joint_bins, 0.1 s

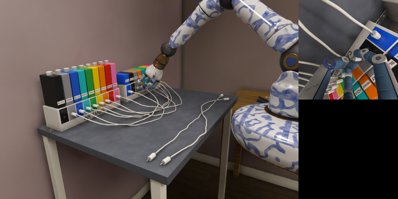R joints 24 46 23 92 -37 13 19, 711 -63 54, 57 3 -82, 82 4 57, 22, tips 0 12 128, 19 11 147, -20 11 147. Torso joints 536. Base. Camera 36 803 352, 57 -76 -31, -81 -59 -4

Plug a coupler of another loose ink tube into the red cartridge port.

126 122 124 134 129 125 132 40 128 128 128 128 128 128 128 128 128 128 128 128 128
